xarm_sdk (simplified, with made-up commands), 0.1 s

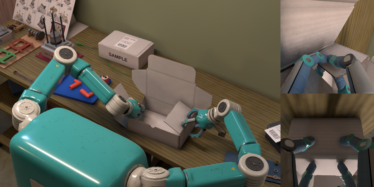R 500 -167 89, -2 69 -72, -74 47 48, 60, tips 0 -37 123, 36 0 123, 0 37 122, -39 0 124. L 501 87 39, 72 -1 -70, 48 73 48, 1, tips 0 7 121, 7 0 122, 0 -8 122, -7 0 122. Base. Camera -624 -695 1296, 63 43 -64, 56 -83 -1
right.set_servo_cartesian([499.9, -167.4, 89.3, 146.5, 30.3, -141.0])
right.set_gripper_position(404)
right.move_thumb(0.0, -36.8, 123.1)
right.move_index(36.3, 0.0, 123.2)
right.move_middle(0.0, 36.6, 122.5)
right.move_ring(-39.0, 0.0, 123.9)
left.set_servo_cartesian([500.8, 86.7, 38.6, 145.1, 32.1, 126.8])
left.set_gripper_position(6)
left.move_thumb(0.0, 6.7, 121.2)
left.move_index(7.4, 0.0, 122.2)
left.move_middle(0.0, -7.6, 122.1)
left.move_ring(-6.8, 0.0, 122.1)
base.move(0.0, 0.0, 0.0)

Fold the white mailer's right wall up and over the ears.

right.set_servo_cartesian([503.5, -154.6, 80.9, 156.3, 27.3, -137.4])
right.set_gripper_position(446)
right.move_thumb(0.0, -37.1, 123.6)
right.move_index(36.6, 0.0, 123.3)
right.move_middle(0.0, 42.9, 124.7)
right.move_ring(-37.6, 0.0, 123.4)
left.set_servo_cartesian([502.3, 85.0, 25.3, 142.5, 32.4, 126.0])
left.set_gripper_position(1)
left.move_thumb(0.0, -19.4, 99.0)
left.move_index(-29.7, 0.0, 83.4)
left.move_middle(0.0, 29.4, 84.2)
left.move_ring(30.0, 0.0, 84.6)
